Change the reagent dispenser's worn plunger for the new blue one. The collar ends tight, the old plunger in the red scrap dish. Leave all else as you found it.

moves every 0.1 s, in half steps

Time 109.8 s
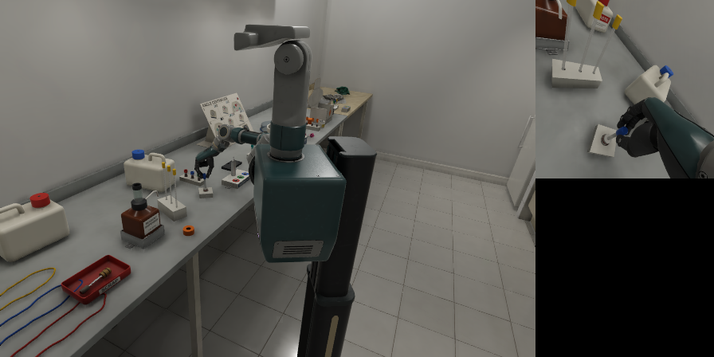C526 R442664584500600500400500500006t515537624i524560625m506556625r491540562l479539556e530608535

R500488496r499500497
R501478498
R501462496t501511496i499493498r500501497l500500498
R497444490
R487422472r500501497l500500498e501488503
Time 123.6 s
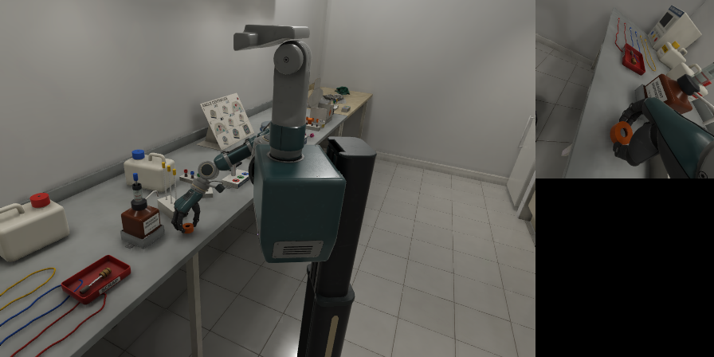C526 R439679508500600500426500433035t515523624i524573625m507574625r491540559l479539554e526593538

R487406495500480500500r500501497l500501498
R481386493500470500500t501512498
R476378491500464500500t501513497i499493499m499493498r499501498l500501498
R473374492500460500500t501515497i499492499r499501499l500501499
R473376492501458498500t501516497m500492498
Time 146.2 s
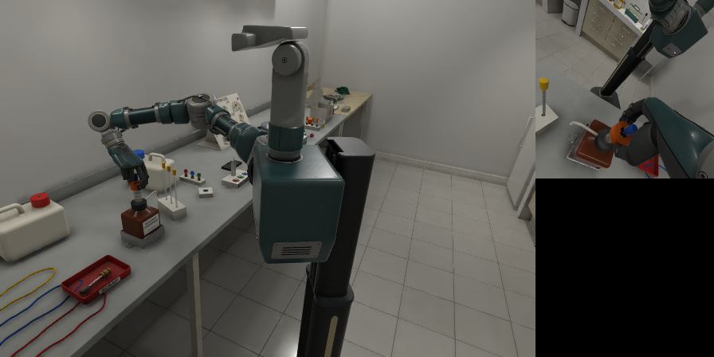C526 R400633498500600500581500441035t515522624i524572625m506572625r490540559l479539554e455574519

R503500497499606502500r500501497l500501498
R503500497499610502500
R503498497499610502500e587514553
R503500497500610500500m500494498r499501499l500501499
R502500494500608500500
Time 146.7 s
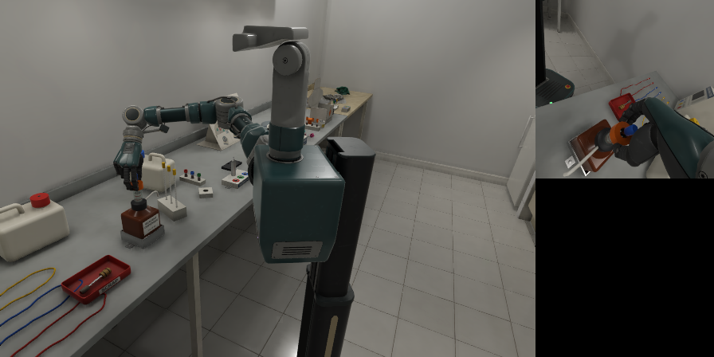C526 R400633498500600500501500400035t515522624i524572625m506572625r490541557l478541552e475577532

R501498496499608502500
R501498496501602503500i499493499r500502499l500501499
R501498496501594503500
R500498496499588502500
R500498496499586502500
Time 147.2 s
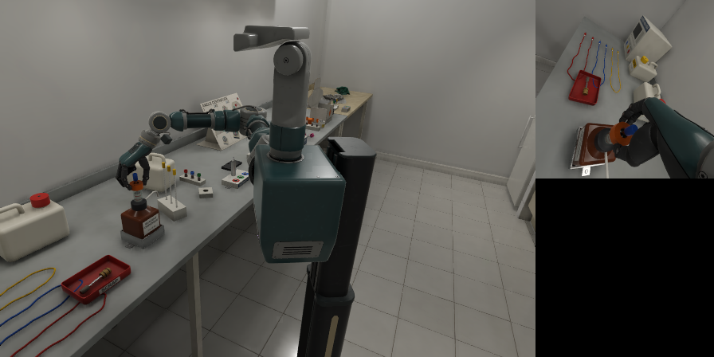C526 R400633498500600500416500445035t515522624i524571625m507572625r490543556l478542551e495586539

R500498496501586503500
R500498496502586501500
R500498496502586501500
R500498496502590501500
R499498497502596501500e449470487
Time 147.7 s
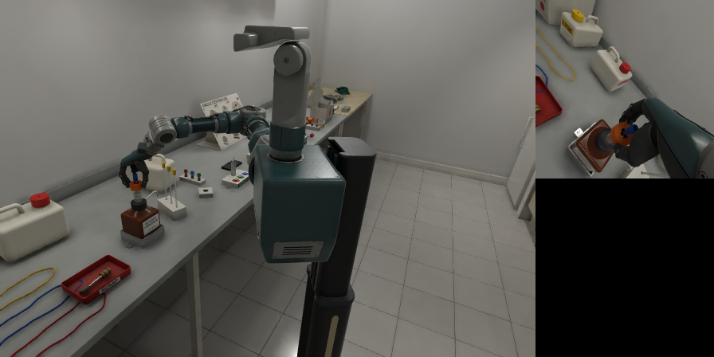C526 R400633498500600500401500516035t513522624i524571625m507572625r490543556l478542551e494586539

R499498497502600501500t505517496
R499498497502604501500e415448471
R498498499503608499500
R498496499503612499500
R498498499503612499500
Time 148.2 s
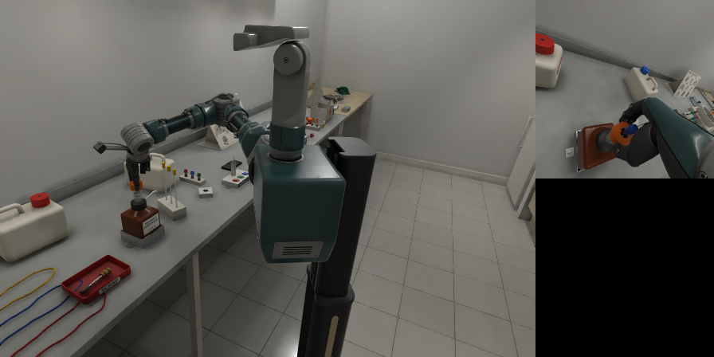C526 R400634498500600499468501595035t514522624i524572625m506572625r490543556l478542551e472574530

R500498500503610499500e420476447
R503496499501602498500
R501496496501582498500
R501496496501554498500
R503496497503526499500t505516497i498491498m499492498
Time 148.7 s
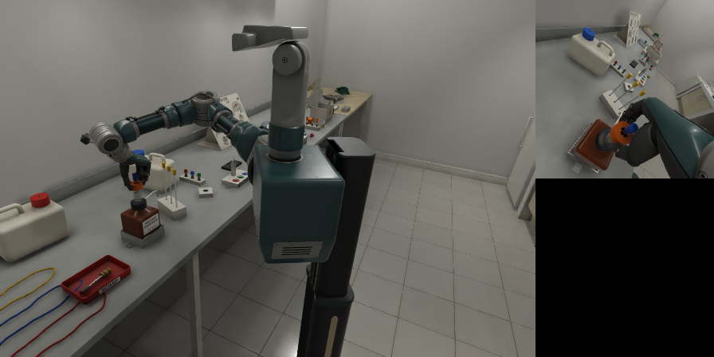C526 R400634498500600499539501592035t515523624i524572625m506573625r490543556l478542551e457572520

hold
R501496498501502498500
hold
hold
hold
R503496499500498500500t502509498i500494499m500495499
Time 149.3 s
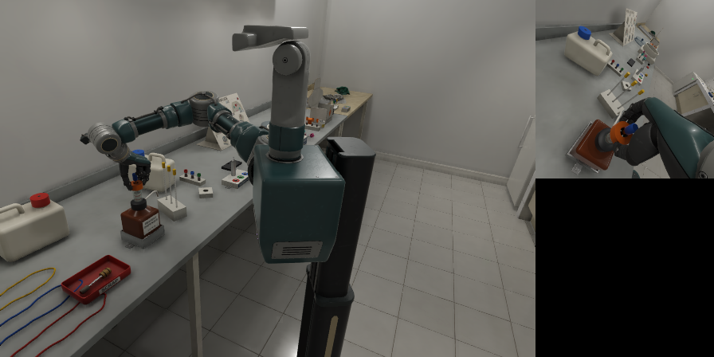C526 R400634498500600500540500592034t516523624i523573625m505572625r490543556l478542551e456572519

Rt500502500i500499500m500499500
Rt500499500i500501500m500501500
R501496498501498498500t500499500i500502500m500502500
R501496498500488500500t500499500i500502500m500502500e504492501
R503498497500472500500t500498500i500503500m500502500
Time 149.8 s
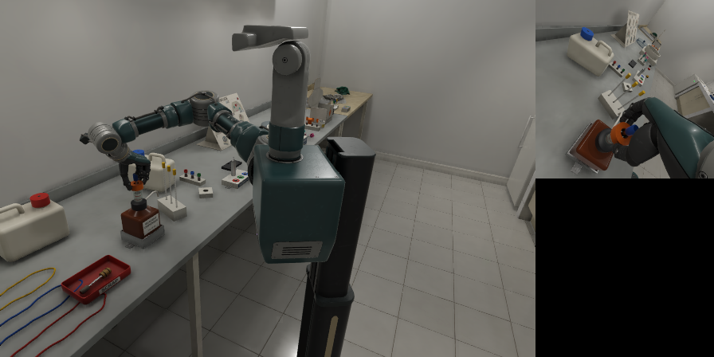C526 R399633498500600500536500593039t515521624i523575626m505575625r490543556l478542551e457571519

R505500498500440500500t500492500i500507500m500507500r500498502l500499502
R503500497500410500500t500491500i500507500m501508500r500499504l500499503
R503500499500398500500t500493500m501505500r500498507l500499503e569512548
R504500500500394500500l501498505
R503500497500394500500r500500503l501499503
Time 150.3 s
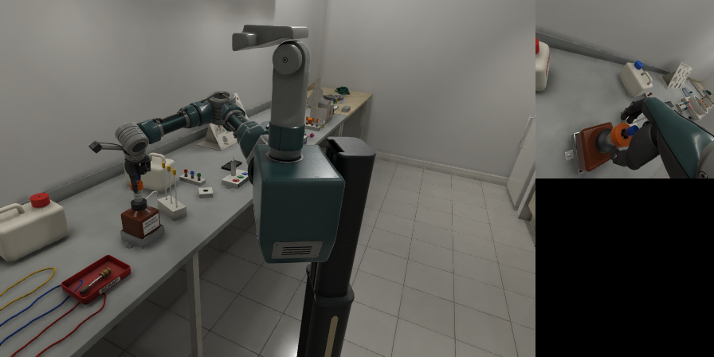C526 R400634498501600499459501591056t515512624i523582626m506583625r490541562l478540555e471574530

R503500497500394500500t500499500r500500502l500500503
R503502499500394500500r500500502l500500502
R503500499500396500500
R503500499500402500500r500500502
R500500500499408502500r500499501l501500501
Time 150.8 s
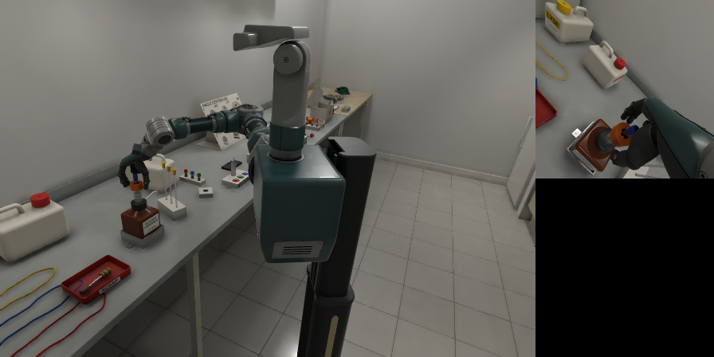C526 R400634498501600501403501526057t515511624i523582626m506583625r490541565l478540558e493585538

R500502500497412501500
R502500501498416499500
R502500501498416499500l500499501
R501500498498414499500
R501500498500412500500
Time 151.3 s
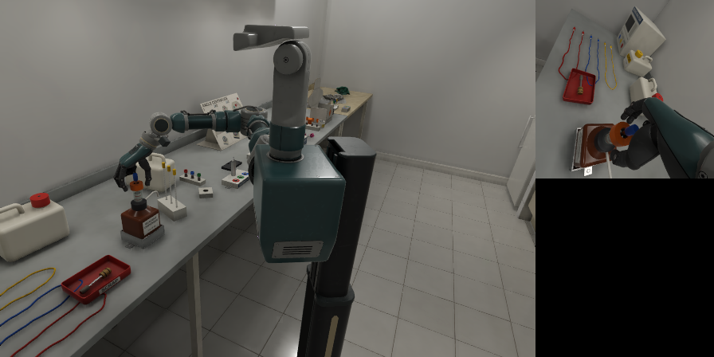C526 R400634498500600500415501447057t515511624i523582626m506583625r490540566l479539560e495586539

R501500496500406500500
R501500496500398500500e427470478
R500500496500394500500
R500498494500394500500e404470460
R503500493498394499500
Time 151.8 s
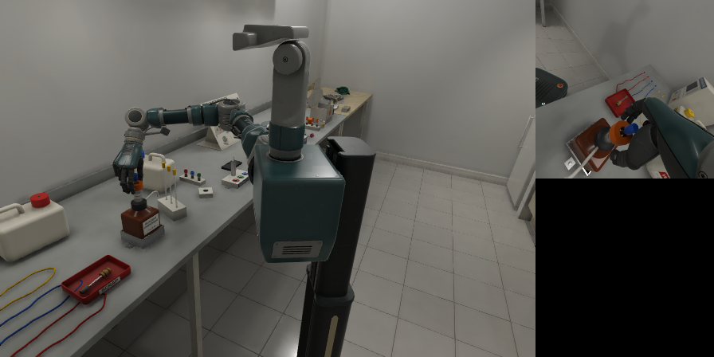C526 R399635498500600500501500400057t515511624i523582626m506583625r490540566l478539560e475579532

R504500495498394499500e409484447
R506502496500392500500
R504498495502394501500e425488445
R503500497503408499500e442480450
R505500498503430499500
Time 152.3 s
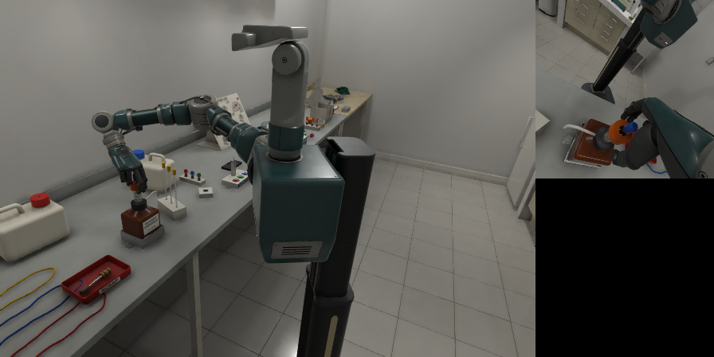C526 R399635497500600499582500443057t515511624i523582626m506583625r490540566l478539560e455574519

R504500500503454499500
R504500500502474501500
R504498500500488500500
hold
hold
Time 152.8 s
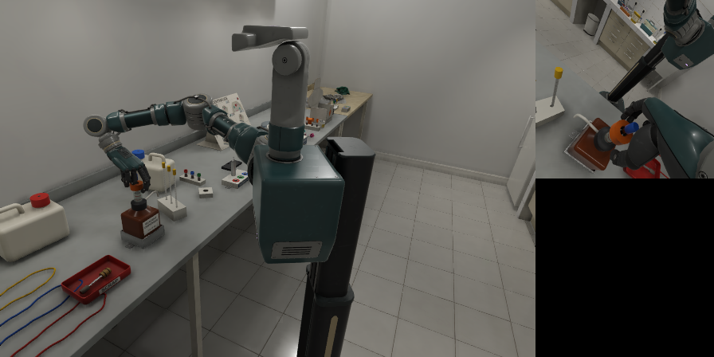C526 R400635497500600499594499465057t515511624i523582626m506583625r490540566l478539560e452574516

R501500496t500501500i500499500m500499500
R501500496502502501500t500507500i500494500m500493500
R503500497t500512500i500488500m500488500
Rt500512500i500488500m500488500
R503500499t500510500i500494500m500495500
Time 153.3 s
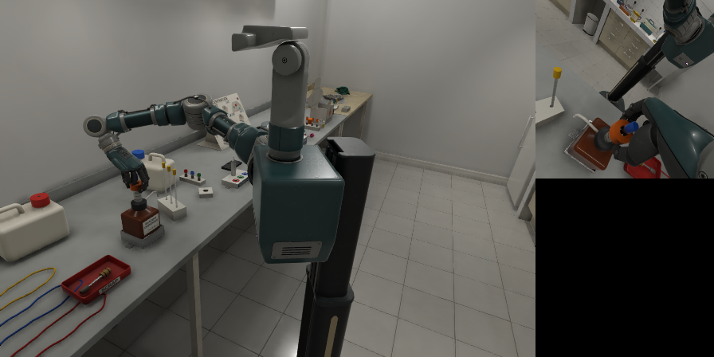C526 R400635497500600500593500464037t515520625i523573626m506571626r490540566l478539560e452574516

Rt500498500i500500499m500495500
Rt501512497i499491498m500494498r500500499l500501499
Rt502526492i499484496m500488495r500500497l501500497
Rt503531490i498482495m500487494l501500497
R503498499500502500500t503524493i499485496m500490496r500500497l501501497
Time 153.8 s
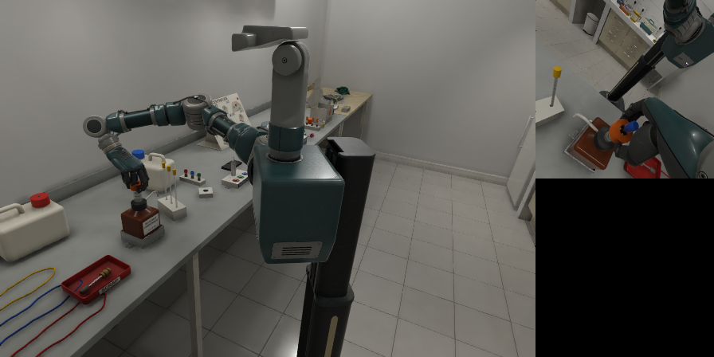C526 R400636497500600500593500464032t514523624i524572625m507568625r490540563l479539557e452574516

R503498499500518500500r500500497l501501497
R503498499500538500500r500500497
R502498501499566502500t504523494i498485497m499491497r500500497l500500498e527506525
R502498501499592502500t504524493r500501497l500500498
R502498501500606500500t505527492i497484496m499489496l500500498e563508548
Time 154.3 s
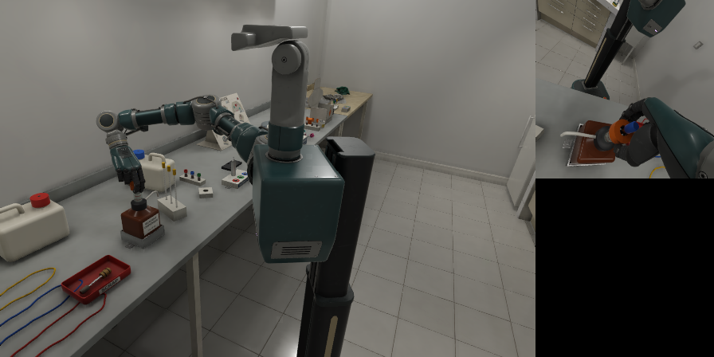C526 R399636497500600500567500425033t514522624i524572625m506568625r490540559l479540553e459575522

R502498501500608500500t505530490i497482495m500488495r500501498l500501498
R504498501501606503500t506531490
R504498500501606503500r499501499
R504498500499608502500t506530490l500501499
R504498500499606502500
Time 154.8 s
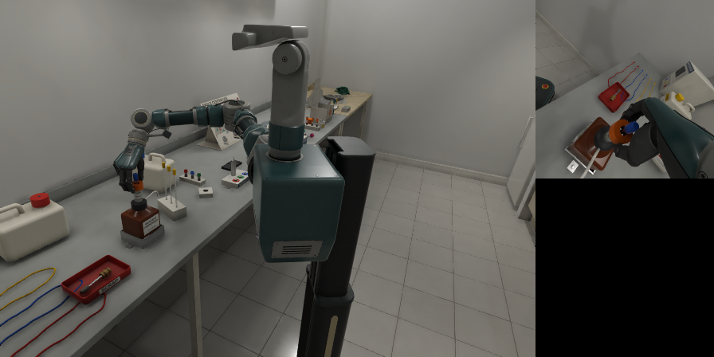C526 R399636499500600500463501407032t514522624i523572625m506567624r490542557l478541551e481581535

R505498498499600502500t506528491i499484496m499490496r500502499
R505498498499594502500
R506498496501588503500
R504498495501586503500t506527492m500491497
R504498495501586503500
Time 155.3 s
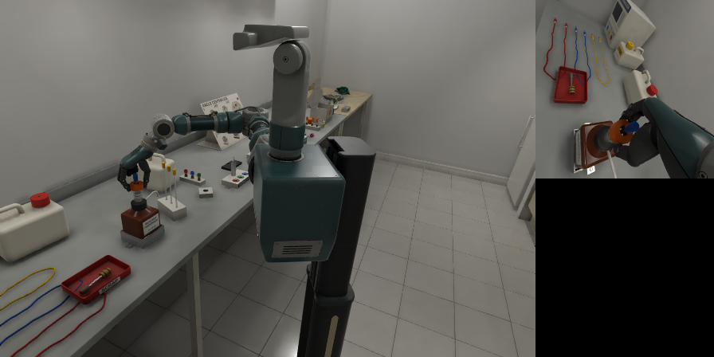C526 R400636499500600500409500459032t514522624i524572625m506567624r490543556l478542551e497587539

R505498493502586501500t506526492i498485496
R505498493502584501500
R503498493501588503500
R503498493501596503500t507526492
R503496493502602501500
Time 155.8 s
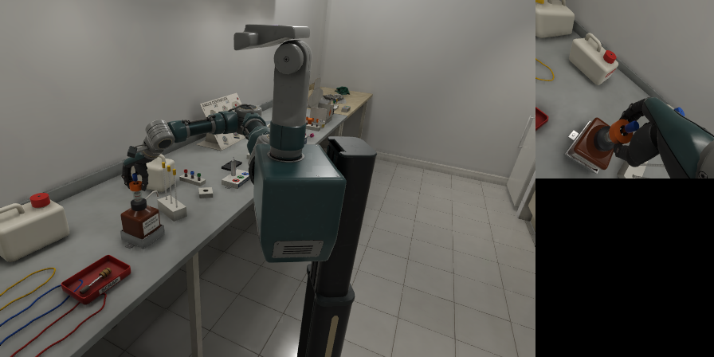C526 R401636499500600500413500549032t514522624i524572625m506567625r490543556l478542551e490585538

R501496492500606500500e408446466
R500498494502598501500e408442460
R500496496504586501500
R500498496503570499500
R500498496500556500500
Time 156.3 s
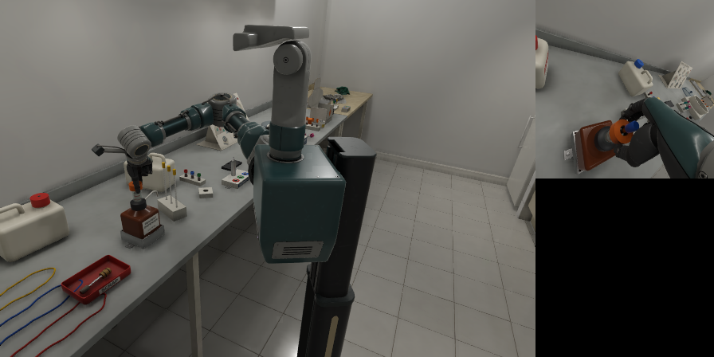C526 R401636498500600500473500596033t513522624i524572625m506568625r490543556l478542551e469574529

R501498496500546500500
R501496496502538501500t510526492i497484496
R500496496502532501500e475490482
R500496496500528500500
R500496496500524500500
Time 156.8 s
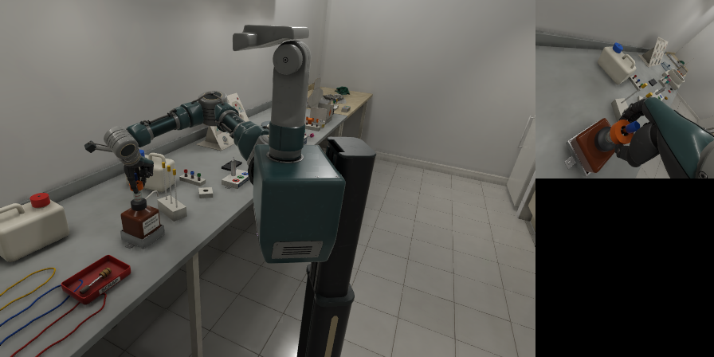C526 R401636498500600500504500600032t511523624i524571625m506569625r490543556l478542551e462572524

R500496496500518500500t512526492m499488496
R500496496500512500500
hold
Rt513526492
R500496496502502501500
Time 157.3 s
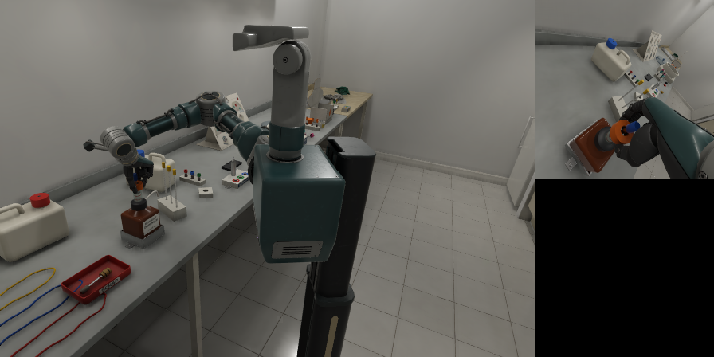C526 R401636498501600500511500599032t512523624i524571625m505569625r490543556l478542551e461572523

hold
Rt514526492m500489496
hold
R501496498500504500500
R499496497500510500500
R500496496500514500500
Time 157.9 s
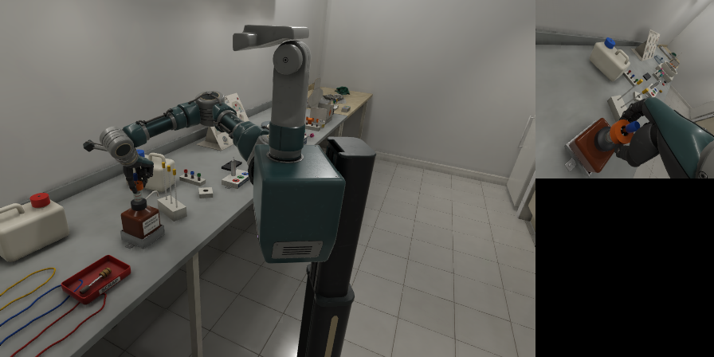C526 R401636498501600500514500599032t512523624i524571625m506569625r490543556l478542551e460572522

R500496496500512500500t515526492
R500496496500510500500
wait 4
Rt516526492i497484496
hold
hold
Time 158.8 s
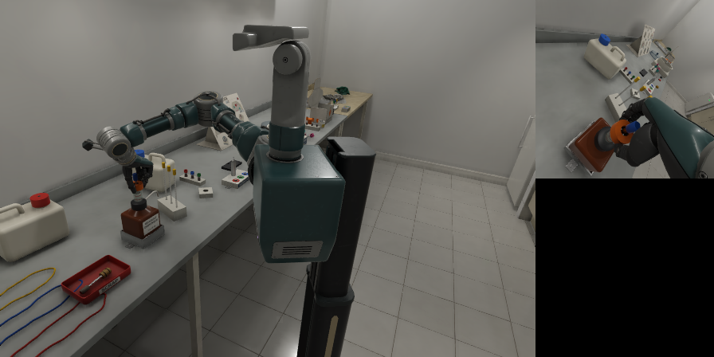C526 R401636498501600500519500598033t513523624i524571625m506569625r490543556l478542551e459572522

R500496496499498502500t508513497i498492498m500494498
R500496496499494502500t499500500i500499500m500499500
Rt499499500i500501500m500501500
Rt500499500i500501500m500501500
R501496496t501498500i500502500m500501500
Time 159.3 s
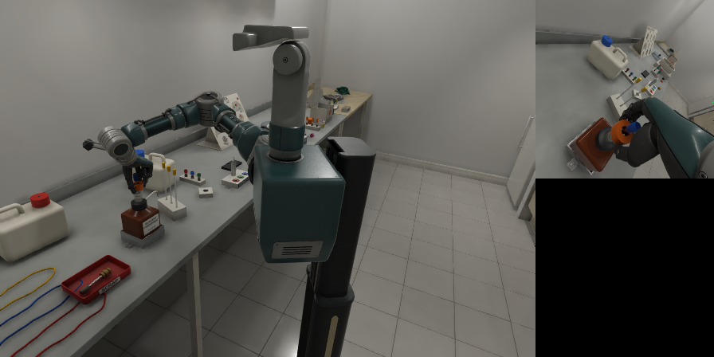C526 R401636498500600499517500599037t512521624i524574626m506572626r490543556l478542551e460573522

R501494496t501497500i500502500m500502500
R501486498t501492500i500508499m500508499r500498503l500499503
R503476499t501488500i500512500m500515499r500497504
R504458500t501485500i500515500m500517499r500498507l501498506
R503440497t501488500m500511500l500499503e508478501
